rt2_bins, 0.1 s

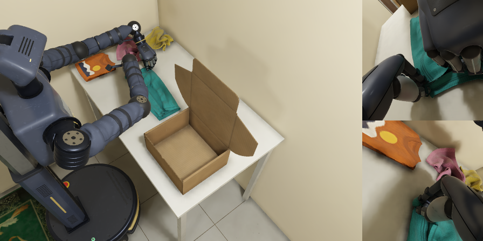R 493 273 798, 0 1 -100, 30 95 1, 0, tips 14 39 125, 21 51 125, 4 49 126, -13 47 122, -28 49 109. L 612 267 798, 1 -6 -100, -4 100 -6, 0, tips 15 -36 125, 20 -51 126, 4 -52 125, -13 -47 122, -28 -49 109. Base. Camera 79 -804 1933, 34 48 -81, 81 -58 0

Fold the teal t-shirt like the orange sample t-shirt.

0 128 128 128 128 128 128 255 128 128 128 128 128 128 128 128 128 128 128 128 128 128 128 128 128 128 128 128 128 255 128 128 128 128 128 128 128 128 128 128 128 128 128 128 128 128 128 128
